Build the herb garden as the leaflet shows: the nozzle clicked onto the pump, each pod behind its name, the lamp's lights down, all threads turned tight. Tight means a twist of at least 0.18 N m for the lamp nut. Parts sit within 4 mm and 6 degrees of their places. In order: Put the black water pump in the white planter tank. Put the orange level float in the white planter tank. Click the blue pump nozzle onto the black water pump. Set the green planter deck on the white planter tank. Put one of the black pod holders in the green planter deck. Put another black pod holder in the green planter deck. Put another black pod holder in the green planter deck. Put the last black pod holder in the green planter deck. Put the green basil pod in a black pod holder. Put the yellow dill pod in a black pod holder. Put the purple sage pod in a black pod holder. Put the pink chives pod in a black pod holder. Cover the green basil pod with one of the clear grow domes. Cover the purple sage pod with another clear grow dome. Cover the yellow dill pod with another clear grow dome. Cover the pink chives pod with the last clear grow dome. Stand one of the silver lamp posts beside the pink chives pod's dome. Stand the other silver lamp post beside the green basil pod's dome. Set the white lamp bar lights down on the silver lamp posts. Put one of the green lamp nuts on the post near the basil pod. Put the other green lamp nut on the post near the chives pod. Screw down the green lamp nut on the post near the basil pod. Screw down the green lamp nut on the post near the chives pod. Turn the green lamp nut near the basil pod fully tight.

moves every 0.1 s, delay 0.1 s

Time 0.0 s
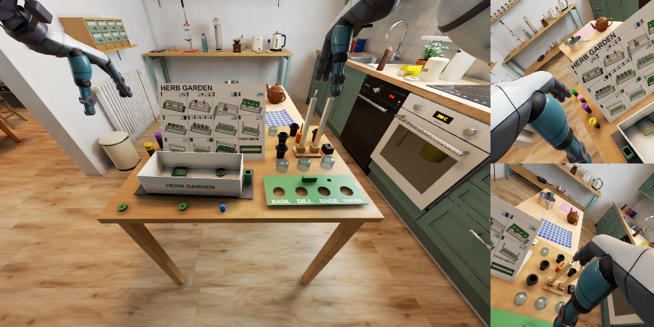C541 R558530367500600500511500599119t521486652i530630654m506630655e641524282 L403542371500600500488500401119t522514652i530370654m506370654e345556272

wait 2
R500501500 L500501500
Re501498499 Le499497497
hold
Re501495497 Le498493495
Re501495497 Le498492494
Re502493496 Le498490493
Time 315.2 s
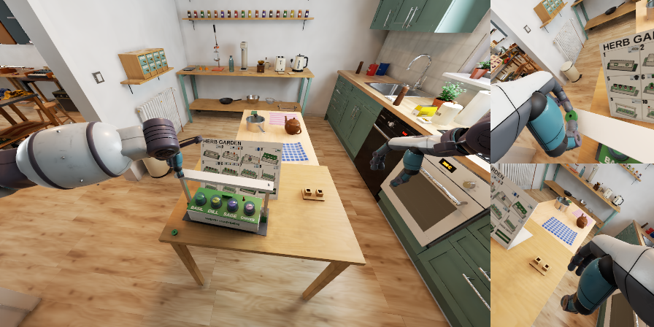C541 R618593345500600499492501600054t521521653i534595655m509595654e674541217 L435613369499600501555501417009t524464633i526424635m509445579e350559289

hold
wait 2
Rt501496501i499505501m499495498
Rt500486502i495516502m498476485
Rt500475500i492525500m498466466
Rt500472498i491524498m500469450
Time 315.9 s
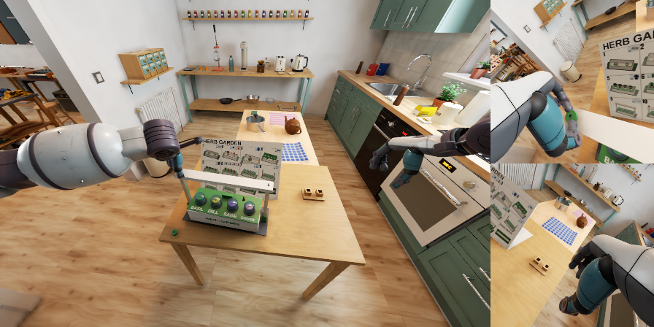C541 R618593345500600499492501600064t521506655i529612657m507570636e674541217 L435613369499600501555501417009t524464633i526424635m509445579e350559289

Rt501480497i493517496m501485458
Rm501495480
Rt500497499m501499493
Rm500500496
hold
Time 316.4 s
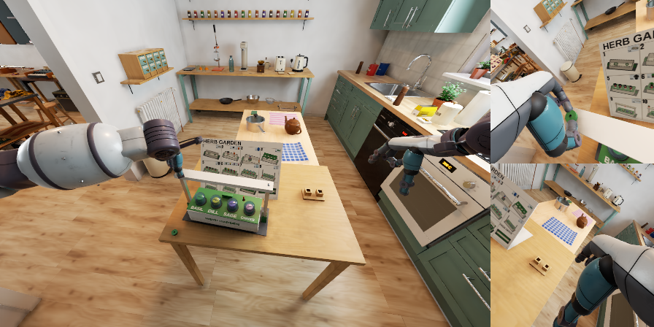C541 R618593345500600499492501600085t521486652i522629653m508554594e674541217 L435613369499600501555501417009t524464633i526424635m509445579e350559289

hold
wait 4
R500490500t500506502i499492502
R498480500t500510502i499488502
R487477497t500512501i500487501
R474482493t500511500i500489500
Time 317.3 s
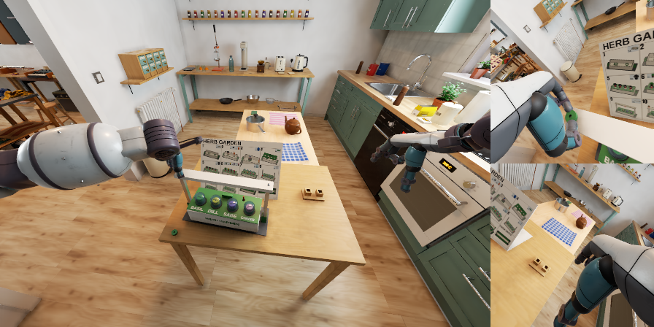C541 R617588345500600499492501600072t521494654i521619655m508555593e674540218 L435613369499600501555501417009t524464633i526424635m509445579e350559289

R460490490t500509499i500490500e499492513
R450499489t500509500i500490499
R446507488t500509499i500490493
R446511488t500509496i501490488
R447514489t501511489i502491485
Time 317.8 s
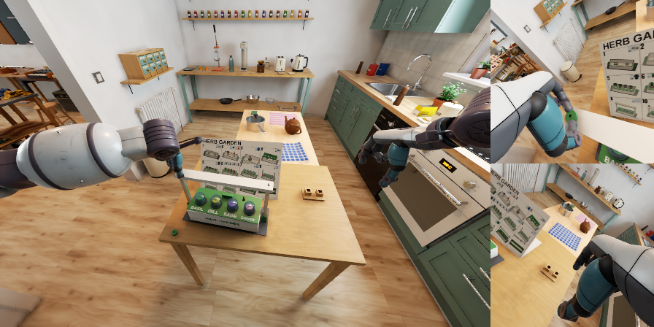C541 R597585339500600499493501600050t521508653i522602652m508555593e673537225 L435613369499600501555501417009t524464633i526424635m509445579e350559289

R447515489t502511483i503491488e493494536
R447517489t502508485i501497493e490493540
R447517490t501506491i501497498e488495544
R447518491t500504497i500497500e484497549
R448520491e480499553
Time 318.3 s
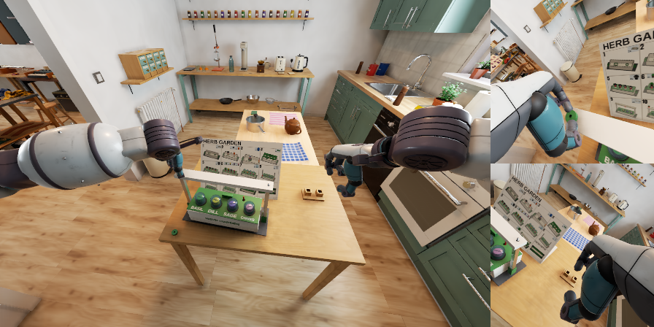C541 R568594334500600499493501600028t524524634i525591635m508555593e669535245 L435613370499600501555501417009t524464633i526424635m509445579e350559290

R448518491t500502500i500498500e476500555
R448519491e472503557
R448520492e467506558
R448521492t500502500e462508558
R448520492e458510557
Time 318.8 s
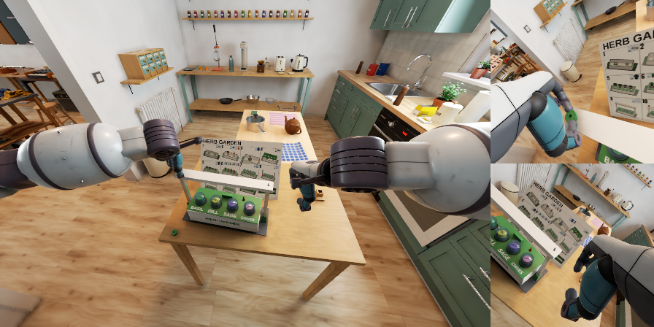C541 R538605328500600499493501600023t524527634i525588635m508555593e651536281 L435613369499600501555501417009t524464633i526424635m509445579e350559289

R448521493e454513555
R448522494e450516552
R448522494e447517547
R449522494e445519543
R449522495e444520539
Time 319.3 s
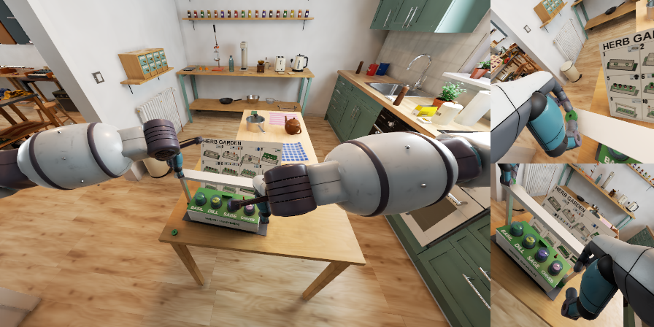C541 R510617325500600499492501600022t524529634i525588635m508555593e624545308 L435614370499600501555501417009t524464633i526424635m509445579e350559289

R449523495e443522534
R449522497e443521529
R449523497e444522524
R450524497e444523520
R449523499e445522516
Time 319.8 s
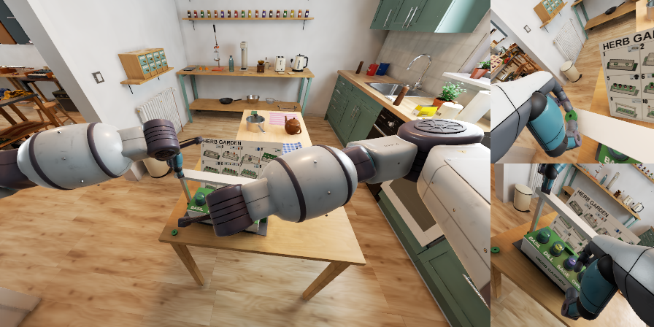C541 R486627322500600498493502600022t524529634i525588635m508555593e599554321 L435613369499600501555501417009t524463633i526424635m509445579e350559289

R450524500e446522512
R450524501e448521508
R450525503e449521505
R450525505501500501500e451520502
R451526507e454523499
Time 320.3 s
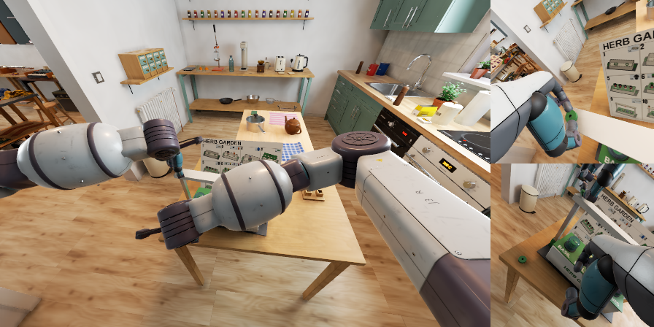C541 R458640323501600499492502600022t524529634i525588635m508555593e570565327 L435613369499600501555501417009t524464633i526424635m509445579e350559289

R452526510e461540491
R454527513e467559483
R458528518e472566477
R463529522e476563473
R476528522e485554473
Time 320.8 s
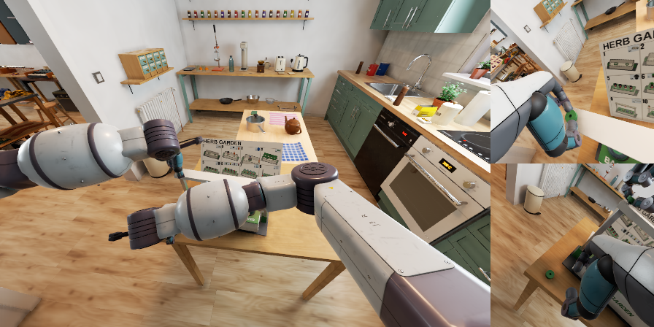C541 R433654328501600498493502600022t524529634i525588635m508555593e549588322 L435613369499600501555501417009t524463633i526424635m509445579e350559289

R488527518e494546474
R497526511e500539476 Lt500496500i501506497m500499499
R501522504e503532480
R503514501e504519488
R502506501501500500500e503507495
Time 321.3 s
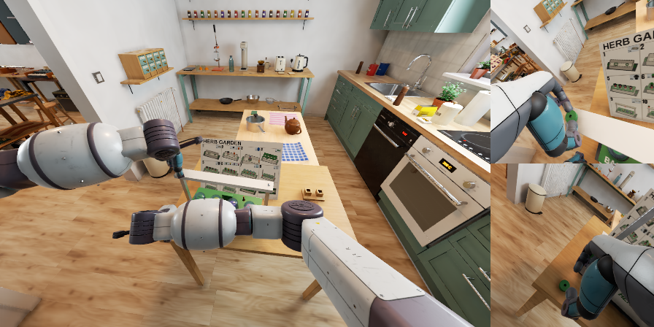C541 R425667336500600499493501600022t524529634i525588635m508555593e544611309 L435613369499600501555501417010t524464633i527424635m509444579e350559289

hold
hold
hold
hold
R500509500e500512492
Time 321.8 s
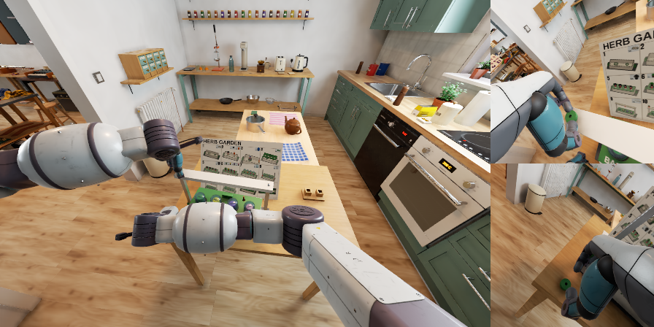C541 R425669336500600499493501600022t524529634i525588635m508555593e544613308 L435614370499600501555501417010t524464634i527424635m509444578e350559289

R499518501e500522483
R500523500e500521484
R500519501e500510491
R500513500
hold
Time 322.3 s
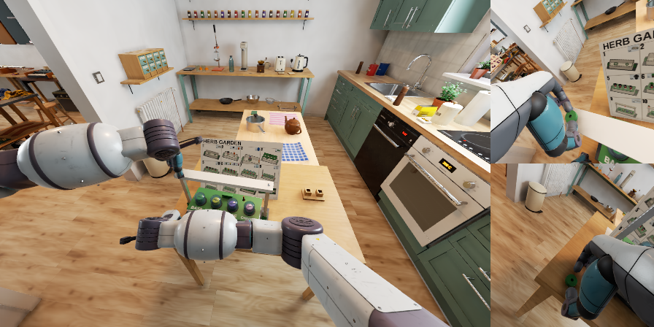C541 R425678336500600499493501600022t524529634i525588635m508555593e544620302 L435613369499600501555501417010t524464634i527424635m509444578e350559289

hold
Lt501495498
Rt500501500i500498500
Rt500504500i501495500
Ri501495500
Rt500504500i501495500
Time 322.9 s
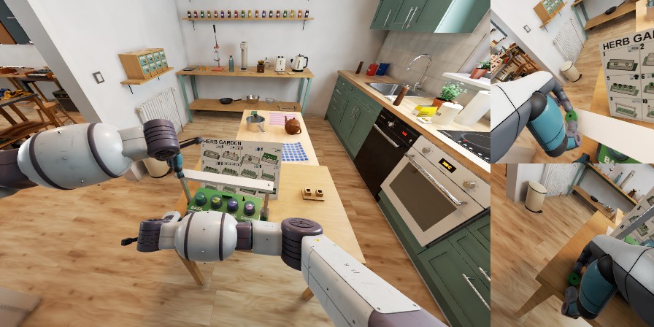C541 R425678336500600500493500600017t524532634i526583635m508555593e544620302 L435614370499600501555501417010t524464633i527424635m509444578e350559289

Ri500495500
Rt500502500i500495500
Rt500502500i500495500
Rt500503500i501495500
Rt500500499i500499499
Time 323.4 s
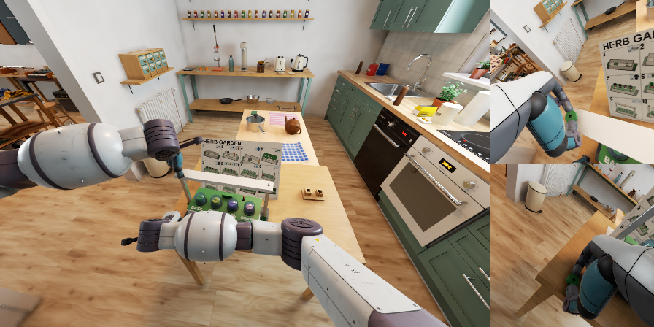C541 R425678336500600500493500600010t524535634i526577636m508554593e544620302 L435614370499600501555501417010t524464633i527424635m509444578e350559289

Rt500501498i500498498m500500498
Rt501504497i501496497m500499496
hold
R500499500t500505499i501495499m501500496
R500491500m501500496
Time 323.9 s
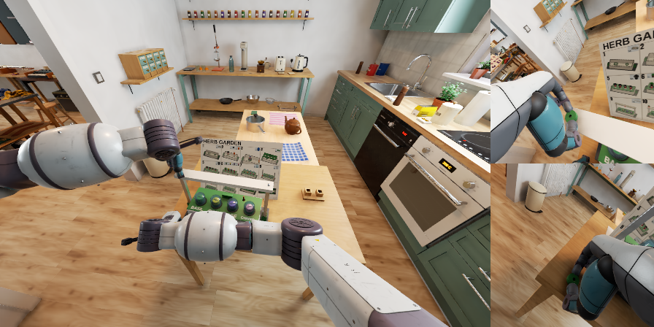C541 R425678336500600500493500600008t525536632i527577635m508554588e544620302 L435614370499600501555501417010t524464633i527424635m509444578e350559289

R501482499i501494498m500500496
R506476495t500505499m500500496
R512473489e512494507
R521468483m500500496e520493508
R529464480e526494507
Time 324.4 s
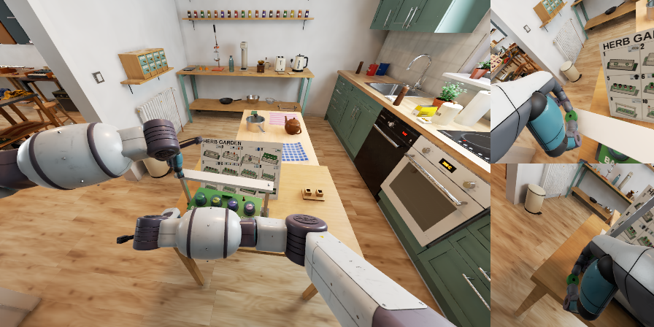C541 R430665332500600500492500600008t524536633i527576635m509554582e549618305 L435613369500600501555501417010t524464633i527424635m509444578e350559289

R535463480e530494505 L500500500
R537463482m500501498e531493505
R539463486e532490505
R541464489e533490505
R543465493e534488504
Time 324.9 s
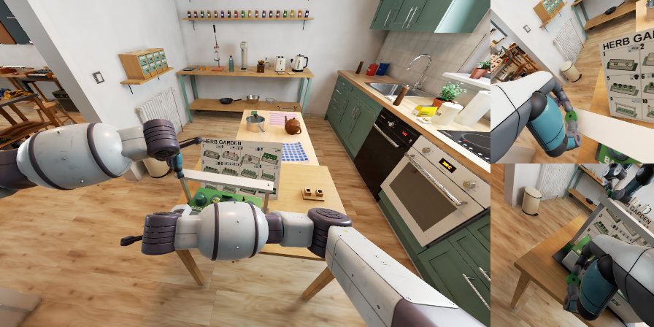C541 R450645323499600500493500600009t524536633i527576635m509555579e566614307 L435613370500600501555501417010t524464633i527424635m509444578e350559289

R544466496e536487503
R544466500e538482505
R545467503e543468511
R546468507e546464509
R547468511e546470501
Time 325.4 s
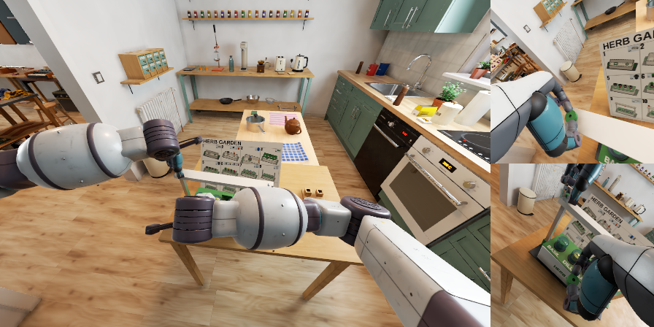C541 R472629323499600500492500600009t524536633i527576635m509555579e583605309 L435613369500600501555501417010t524464633i527424635m509444578e350559289

R547472513e546478494
R546473516e546479491
R546474519e546479488
R546476522e546479485
R545478524e545479483
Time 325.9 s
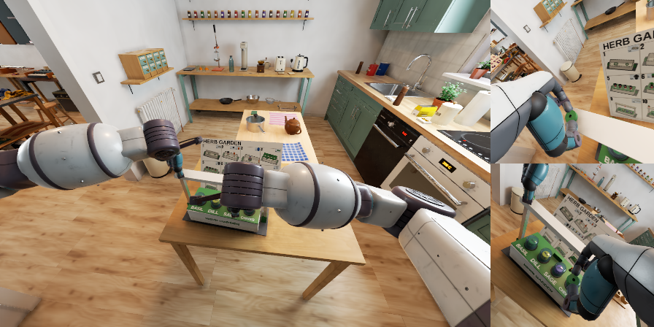C541 R499614333500600500492500600009t524536633i527576635m509555579e613590304 L435614370500600501555501417010t524464633i527424635m509444578e350559289

R545480527e542480481
R544484529e540482479
R542487531500500500500e536484478
R536494529e529489480
R528501524
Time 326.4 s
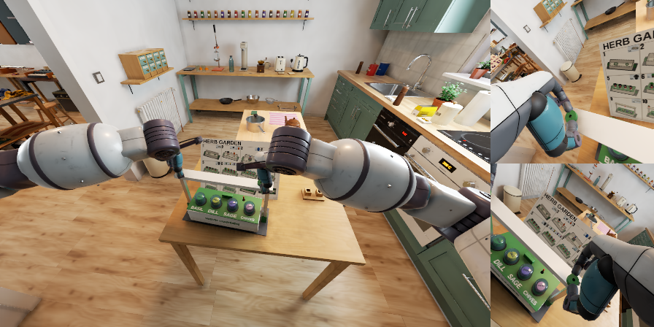C541 R520606347500600500492500600009t524536633i527576635m509555579e629582296 L435614370499600501555501417010t524464633i527424635m509444578e350559289

R516509514
R506513506
R501511501t501506498m500501500
R500504500
hold
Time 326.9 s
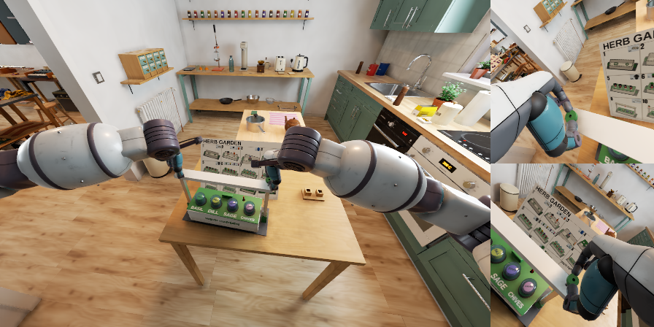C541 R526610351500600499492501600009t524536633i527576635m509556579e635582290 L435614369499600501555501417010t524464633i527424635m509444578e350559289

hold
hold
R499502501
R499503502
R499504501
R500505500
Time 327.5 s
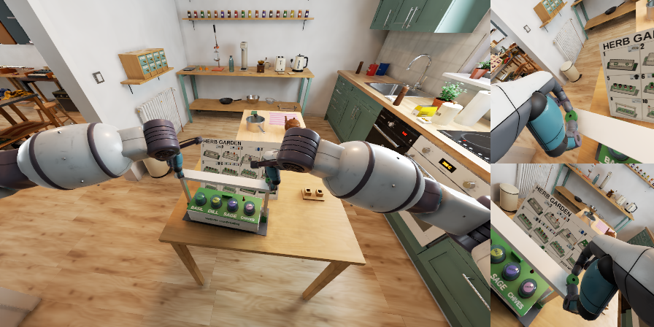C541 R525611352500600500492500600009t524536633i527576635m509556579e635583290 L435614370499600501555501417010t524464633i527424635m509444578e350559289

R500505500
R500505500
R500505500
R500505500
hold
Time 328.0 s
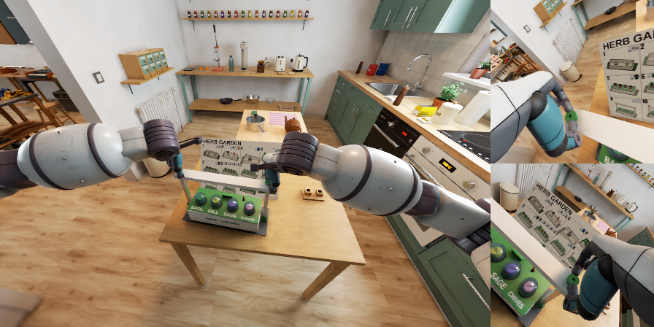C541 R525614352500600500492500600009t524536633i527576635m509556579e635584289 L435614370499600501555501417010t524464633i527424635m509444578e350559289

hold
hold
R500500500500501500500t501503499i500497499 L500500500500501500500t501497499i500503499
R500500500500502500500t499500500i500499500 L500500500500502500500t500499500i500501500
R500500500500502500500t500499500i500501500 L500500500500502500500t500501500i500499500
R500500500500502500500 L500501500500502500500
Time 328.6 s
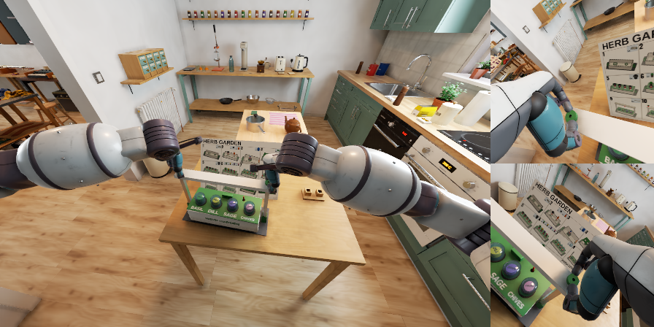C541 R525614352500600499494501600010t524536634i527577636m509556579e635585290 L435613370499600501554501416010t524464633i526423635m509444578e350559289

Rt500499500i500501500 Lt500502500i500499500
R500500500500498500500t500498500 L500500500500499500500i500499500
R499501500500491500500t500495499i499505499m500500501 L500500500500496500500t500505500i500496499
R499501500500483500500t500495500i499507499m500499506 L500501500500494500500
R500501500500470500500t500499500i499505500m500498509e520488485 L500501500500492500500t500501500i499496500m500501505
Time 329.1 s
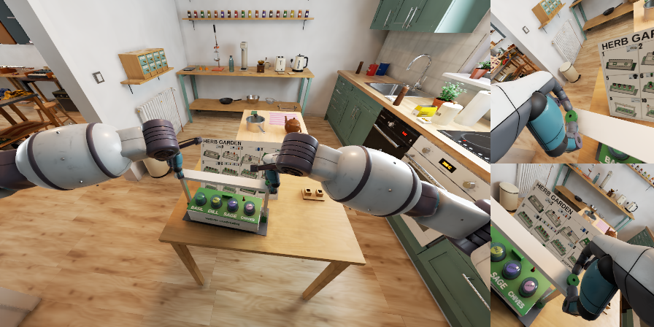C541 R525614352500600499487501599016t524531633i526581635m509556580e637584288 L435614369500600501556501417016t524469633i526420634m509444578e350559290

R500500501500459501500t500502500m500498509 L501500500500491500500t500498500i499497501m500501507
R500500501500455501500m500500507 L501499499500491500500m500500507
R499500502500456502500m500501505e513485491 L500500499500491500500m500500507
R498500502499458502500t500501500e507482499 L500500500500492500500m500500507
R499499502499459501500 L500501501500492501500m500501505
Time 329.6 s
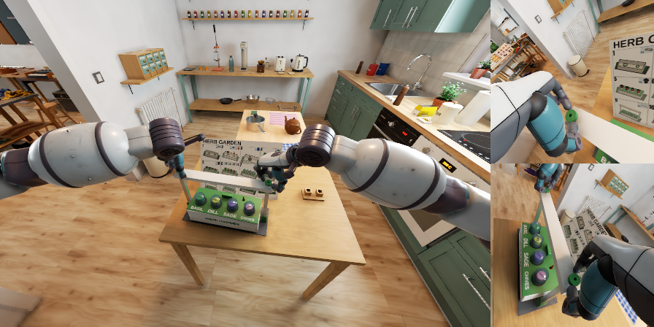C541 R524615352501600500424500564017t524532633i525584635m509554592e644575283 L435614369500600501568500427017t524468633i526417635m509445589e353561293

R499500501499459501500 L500501500500491501500m500500503
R498501500499458501500 L500501500499491500500e506500509
R498500501499457501500 L500499500500492500500
R498499500499454500500 L500499500500491500500
R497499499499451500500e467500532 L500500500500490500500
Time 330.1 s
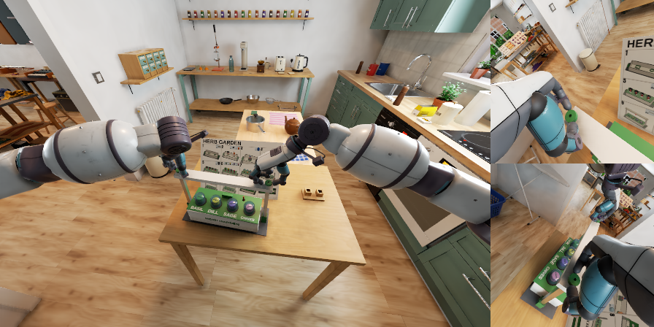C541 R524615352500600500400500501016t524533633i525584635m509555593e639575289 L435614369500600501578501437017t524468633i526417635m509445593e356561297

R497499499499449500500 L500500500500490500500e508499509
R497500499499449499500e461490535 L500501500500490501500e508492511
R498500499499449499500e460486534 L501500500499489501500e507488511
R499499498499449499500e460483532 L501500499499489500500e507489510
R499499498500449499500e465463531 L500499500500490500500e506487509
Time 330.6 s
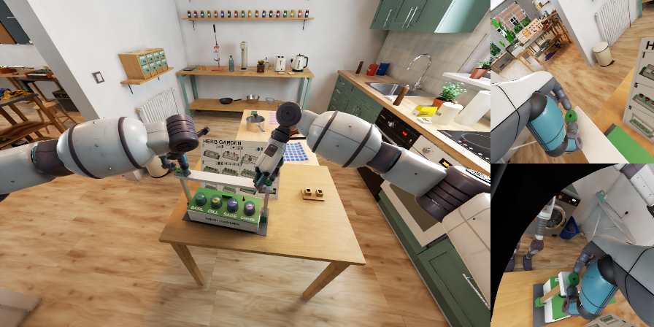C541 R523615352498600500446499416016t524533633i525584635m509555593e617571309 L436614369500600501589501455017t524468633i526417635m509445593e360558303

R498499498500449498500e469440531 L500500500500490500500e506484510
R500498498500449498500e468426527 L500499499500490500500e506481510
R501499498500449498500e466423521 L500500499500490500500e507482509
R502498498500457499500e469431513 L500499500500491500500e506485508
R502499498500467499500e475447507 L501500499499493500500e505490506
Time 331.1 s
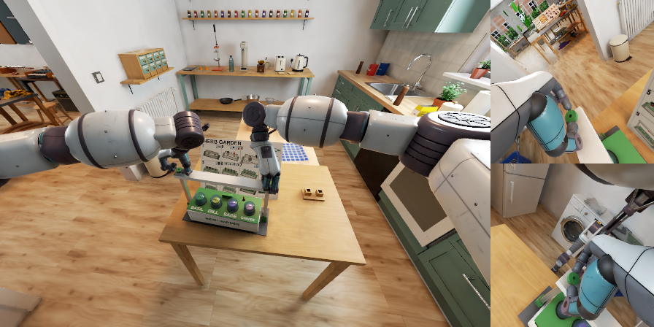C541 R523615351499600500534500406016t524533633i525584635m509555593e602537321 L436614369500600501596501473017t524468633i526417635m509445593e364549307

R502500499500480499500e484469504
L501499501500499500500
hold
hold
L500500500
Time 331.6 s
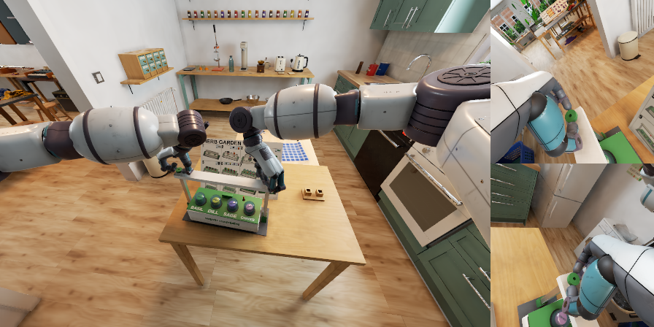C541 R523615350500600500556500417016t524533633i525584635m509555593e598529321 L436613369500600501597500477017t524468633i526417635m509445593e364548308

hold
hold
L500501499
hold
hold
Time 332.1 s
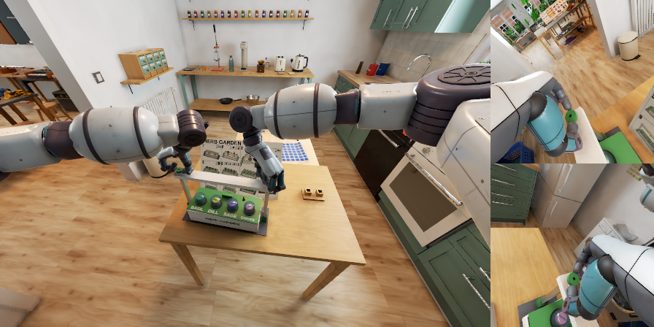C541 R523615350500600500556500417016t524533633i525584635m509555593e598529321 L436614368500600501597500477017t524468633i526417635m509445593e364549308

R499500499
hold
Rt500502500i500497500 Lt500498500i500502500
R501500500t500504500i501495500 L500500501t500495500i501505500e501493501
Rt500504500i501495500 Le502490502
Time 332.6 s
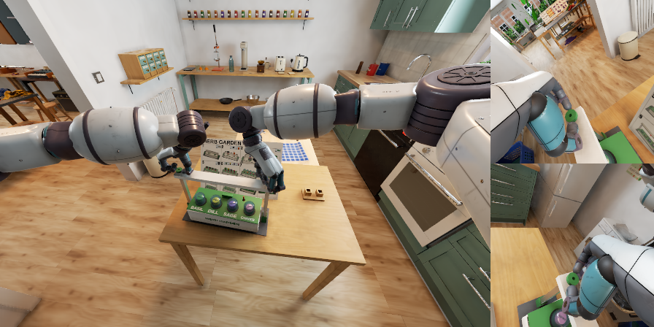C541 R523615350500600500555500417016t524533633i525583635m509555593e598529322 L436614368500600501597500477016t524467633i526417635m509445593e364549308

Rt500503500i501495500 Li501505500
Rt500497500i500495500 Lt500503500i500505500
Rt500499499i500498499 Lt500501499i500501499
R500500501500501500500t501503498i501497498m500500497 L500500500500502500500t500497498i500503498m500500497
R499500501500507500500t501508497i501496497m500499496 L500500501500508500500t501492497i501505497m500501496
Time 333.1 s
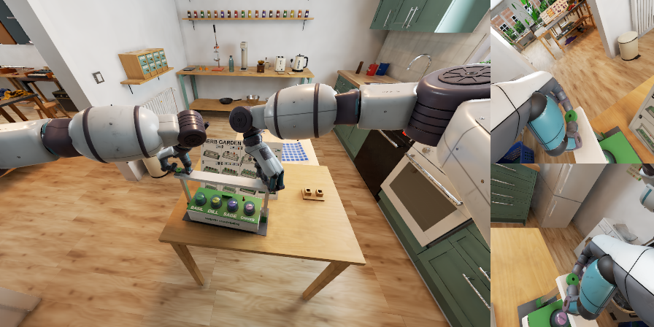C541 R523615350500600500555500417012t524534633i526577636m509555593e598529322 L436614369500600501597500477011t524466633i526423635m509445593e364546308

R499500501500518500500m500500496e506502498 L499499501500518500500m500500496
R499500501500535500500t501508498i501493498m500500496 L498499501500535500500t500492498i501507498m500500496
R500499501500548500500i501493498m500500496e526507489 L499499500500548500500m500500496e467493461
R500499501500554501500m500500496e534505484 L499499500500554499500i501508498m500500496
R500499502500555501500t501508498i501492497m500500496e540503480 L499499500500554499500i501508497m500500496
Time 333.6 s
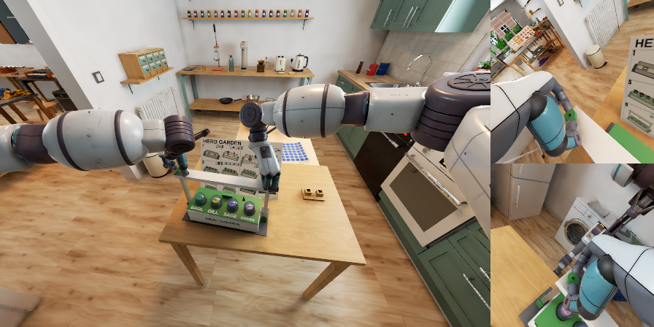C541 R523615351501600500502500400008t524537633i527576635m509554585e607531317 L436614369499600500570501428008t524463633i526423635m509446586e352544294

R501500502499553501500m500500496e542503478 L499500500500552499500
R501500502500550501500 L500500501501550498500t501492497m500500496
R501500502500545502500t502509497m500501497e538497474 L500499502501545497500
R501500501500540502500 L500499502500540498500
R501500501500537501500e530491476 L500500502500537498500m500499498
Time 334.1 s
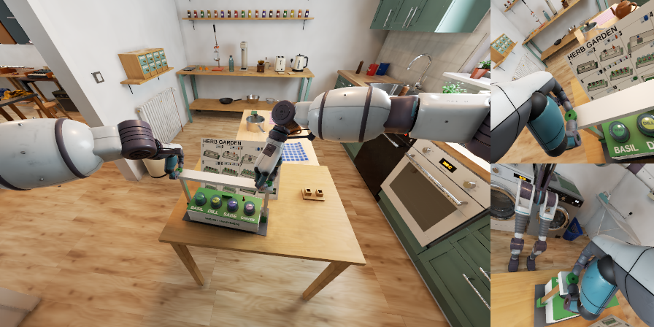C541 R523615352501600499423500436008t524537633i526576635m509555580e626530306 L435614370498600500487500401008t524463633i526424635m509445580e341544274

R501500500500535501500 L500501501500535498500
R501499500501533501500e523485478 L500499501500533498500e497497493
R501499500501532501500 L501499501500532498500
R501500500501532501500e513474482 L501499502500532499500
R501500500501532501500 L501500501499531499500
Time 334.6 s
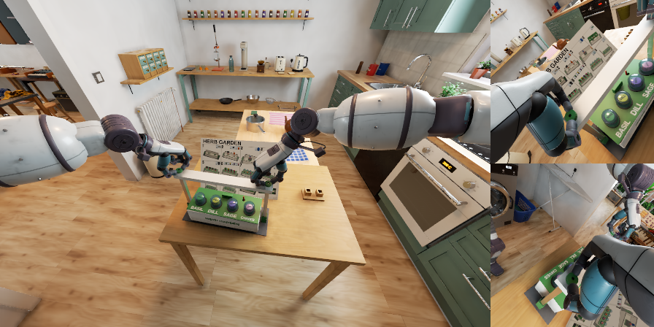C541 R523615352501600499401501487008t524537633i526576635m509556579e635524298 L436614371499600501436500423009t524463633i526424635m509444578e339543271

R501499500501531501500e497456488 L501499501499531499500
R500500500501529501500 L501499501499529499500
R499500500501522500500 L501500501500522500500
R499500499501514500500e477458500 L501500500500514500500
R499499499501510500500 L501500500500510500500
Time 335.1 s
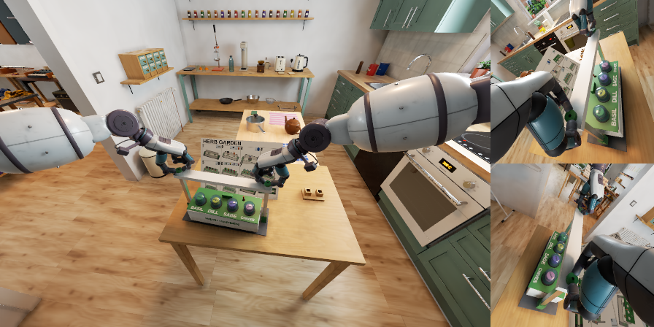C541 R524615352500600499409500541008t524537633i527575635m509556579e629498293 L436614371500600501406500467009t524463633i526424635m509444578e342544278

R500500500500509500500 L501500499499510500500
R499500501500510499500e467462503 L501499500499510501500
R500500500500510499500e471469502 L501500500500510501500
R500499499500509499500e483481500 L501500500500509500500
R499501498500509500500 L501501499500509501500
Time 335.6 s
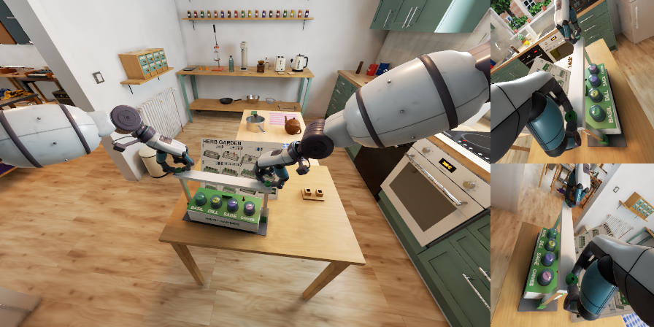C541 R524615352500600499416500555008t523537633i527575635m509556579e619485293 L436614371500600501401500483009t524464633i526424635m509444578e344544281

R500499500501510500500 L502498500500510501500
R501500500501510500500 L502501499499510501500
R500499501501511499500 L502500500499511500500
R499500500500518499500e526538499 L500500500500518501500
R499500499500527500500 L500500499500527501500
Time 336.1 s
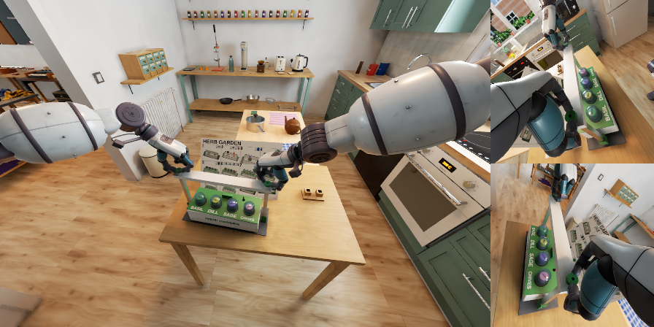C541 R524615352500600499430501571008t523537633i527575635m509556579e630498292 L436614371500600500400500505009t524464633i526424635m509444578e347546287

R501499500501533500500e513534505 L502500499500532501500
R501499500501539499500e495520514 L502500500500538501500
R500499500501546499500e480511523 L501500499499546501500e530499538
R498499499501551499500e467506531 L501501499499551501500
R498499498501553499500e456503535 L501501499499553502500e535497539
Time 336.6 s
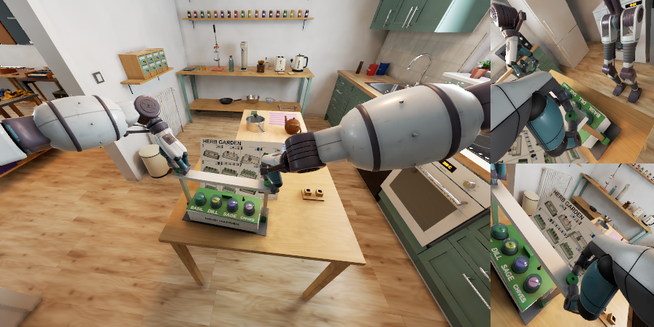C541 R525615352499600499493501600008t523537633i526575635m509556579e627509300 L437614370501600501427500568009t524464633i526424635m509444578e360547304

R498500498500554499500e451503536 L501501498500555502500
R498500498500555498500 L501499498500555502500
R498501498500555498500e448507532 L501500498500555503500e529478525
R497500497499555498500e450502527 L500501498500555503500e526460521
R497499497499549498500 L500499498500549502500e520459514
